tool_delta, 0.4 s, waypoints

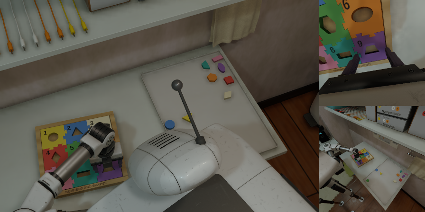R -176 1376 671, -1 100 0, 97 1 24, 75. Base. Camera 1426, 0 83 56, 100 -1 0

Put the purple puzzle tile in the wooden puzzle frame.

R508500500500500500481 B500500500
